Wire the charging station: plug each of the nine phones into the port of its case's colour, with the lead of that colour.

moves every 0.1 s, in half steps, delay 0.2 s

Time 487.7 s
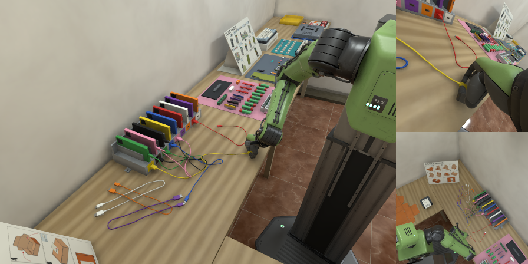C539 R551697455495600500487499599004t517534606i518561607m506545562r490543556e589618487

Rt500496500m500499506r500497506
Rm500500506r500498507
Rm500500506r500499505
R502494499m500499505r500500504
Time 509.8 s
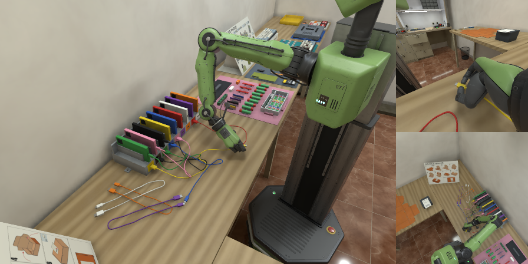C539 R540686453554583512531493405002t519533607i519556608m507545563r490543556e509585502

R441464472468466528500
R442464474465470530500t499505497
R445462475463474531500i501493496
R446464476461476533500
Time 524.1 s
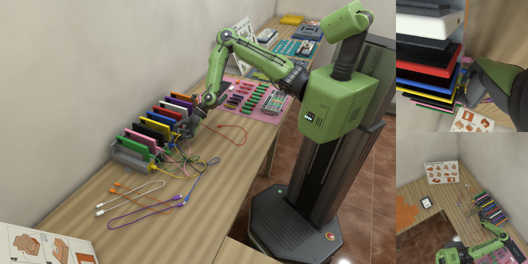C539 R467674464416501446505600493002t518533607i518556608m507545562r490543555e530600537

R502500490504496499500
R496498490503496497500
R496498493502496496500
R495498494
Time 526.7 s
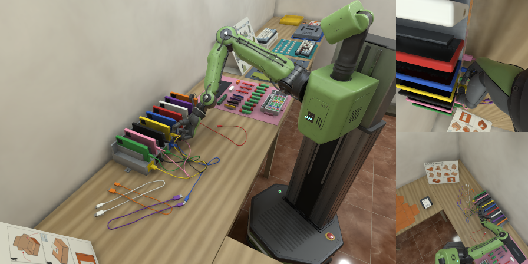C539 R466674463418503443506600496002t518533607i520556609m507545562r490543555e529597535

Rt502509495i502490494
Rt502510494i502489493
Rt502511493i503488492
Rt502513493i503487491
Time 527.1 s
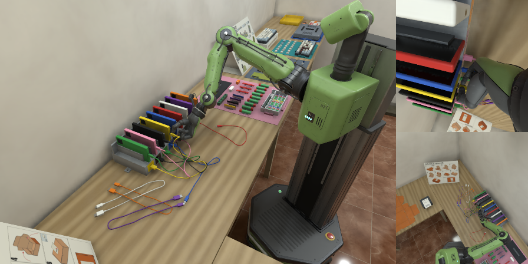C539 R465674463418503443506600497002t517533607i518556609m507545562r490543555e528597534

Ri503486491
hold
Rt503513492
R500500500
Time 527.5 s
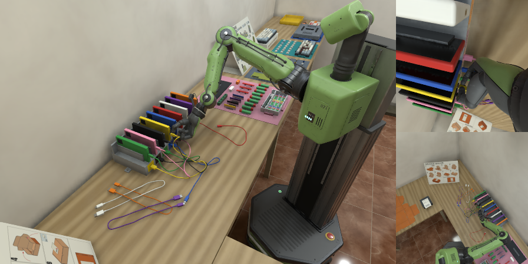C539 R465674463418503443506600497002t517533607i519556609m507545562r490543555e528597534

hold
R501500499
R503500497t502512493i502488492
Rt502511494i502489493
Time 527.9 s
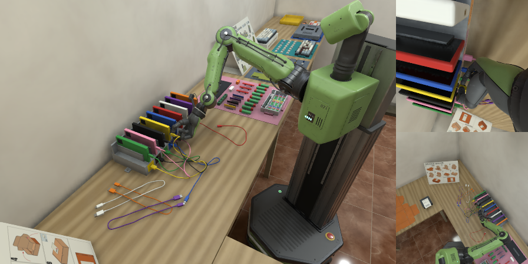C539 R466674463418503443506600496002t517533607i519555609m507545562r490543555e528597534

R504502499t501507496i501492495
Rt501506496i501493495
hold
hold
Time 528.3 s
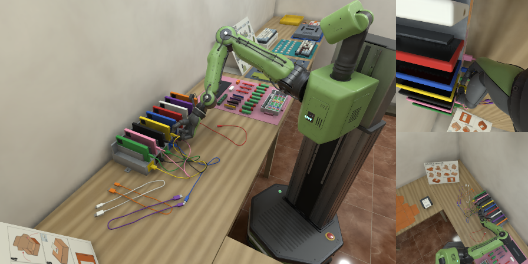C539 R466674463418503443506600496002t518533607i519555609m507545562r490543555e529597535

Ri501493496
hold
hold
R499498499
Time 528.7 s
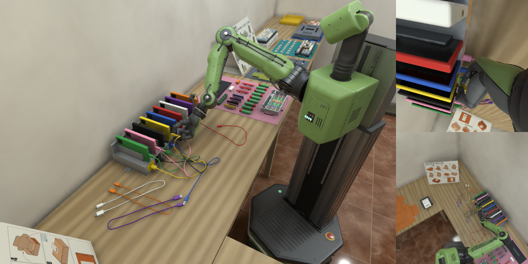C539 R466674462418503443506600496002t519533607i519555609m507545562r490543555e529597535

R497498500
hold
R497500500
R496500501
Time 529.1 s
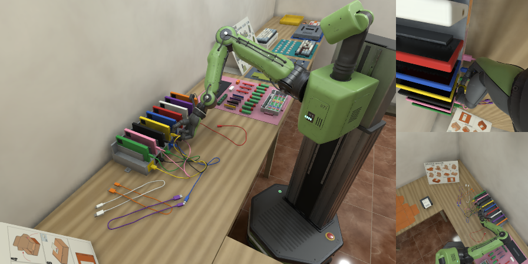C539 R466674462418503443506600496002t519533607i519555609m507545562r490543555e529597535

hold
Rt500508496i502492495
R494500503t500509495i502491494
Rt500510494i502489493
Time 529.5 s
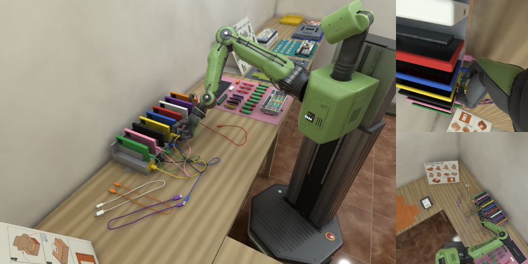C539 R466674462418503443506600496002t519533607i519555609m507545562r490543555e528597534

Rt500509495i501491495
Rt500508496i501492496
Rt500506496i501493496
hold
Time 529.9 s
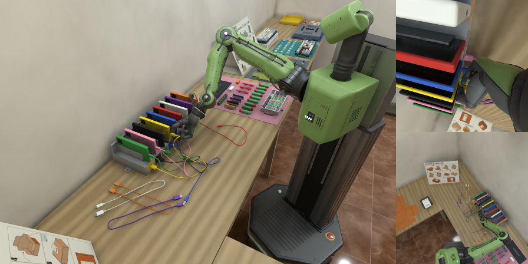C539 R465674463418503443506600496002t518533607i519555609m507545562r490543555e529597535

hold
hold
R503500497
R506500497
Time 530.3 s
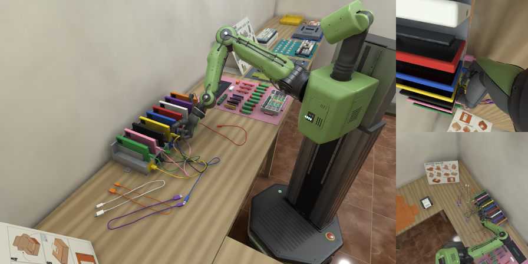C539 R465674463418503443506600496002t518533607i519555609m507545562r490543555e529597535

R507500496
R507500499
R506500497
hold
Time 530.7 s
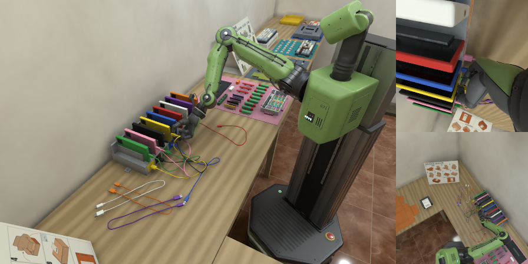C539 R466674463418503443506600496002t518533607i519555609m507545562r490543555e529597535

R501500499
R500500500499500501500
R499500501
hold
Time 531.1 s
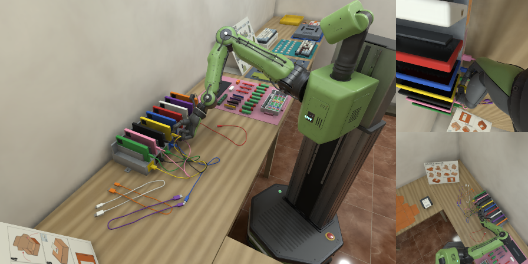C539 R466674462418503443506600496002t518533607i519555609m507545562r490543555e529598535

hold
hold
hold
hold
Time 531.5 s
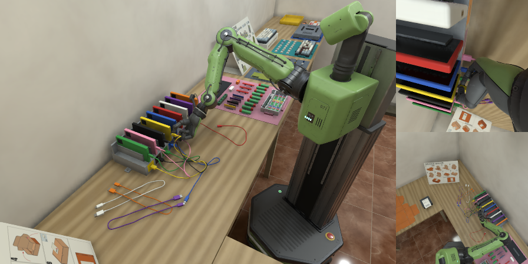C539 R466674462418502443505600496002t518533607i519556609m507545562r490543555e529598536

hold
R499500501t501509495i502490494m500500501r500500501
Rt501510494
R497500500
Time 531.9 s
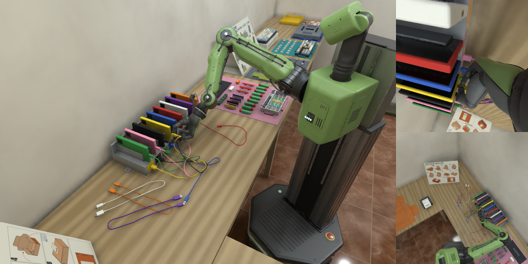C539 R466674463418502443505600496002t518533607i519555609m507545562r490543555e529598536

R497500500i501489493
R497500500
R499500501
R499500501t501513493i503487492
